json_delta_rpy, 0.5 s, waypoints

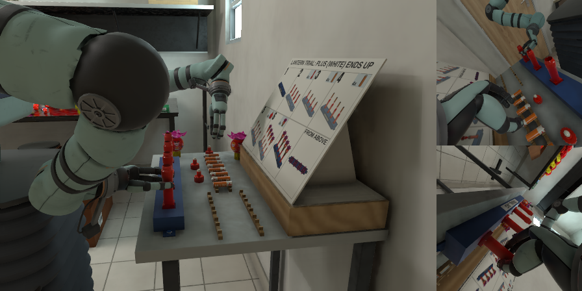R 390 -41 864, 99 1 -17, -2 100 -1, 15, tips 13 25 104, 18 52 105, 4 52 105. L 520 205 901, -15 -2 -99, -10 100 -1, 30, tips 13 -18 104, 18 -60 105, 3 -61 105. Base. Camera 405 -629 1107, 14 95 -28, 99 -15 0

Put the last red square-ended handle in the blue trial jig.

{"right": {"position": {"x": -11.7, "y": -1.1, "z": 6.8}, "rotation": {"roll": 0.1, "pitch": 0.4, "yaw": 0.3}, "grip": 0.26, "thumb": {"thumb_x": 0.0, "thumb_y": -3.3, "thumb_z": 0.3}, "index": {"index_x": -0.1, "index_y": 3.2, "index_z": 0.3}, "middle": {"middle_x": 0.0, "middle_y": 3.2, "middle_z": 0.3}}, "left": {"position": {"x": 2.2, "y": -115.0, "z": -58.4}, "rotation": {"roll": 1.0, "pitch": -8.0, "yaw": -5.5}, "grip": 0.19, "thumb": {"thumb_x": 0.1, "thumb_y": -7.4, "thumb_z": -1.0}, "index": {"index_x": 0.0, "index_y": 5.8, "index_z": -1.0}, "middle": {"middle_x": 0.0, "middle_y": 4.8, "middle_z": -0.5}}, "base": {"forward": 0.0, "left": -0.1, "turn_left": 0.0}}
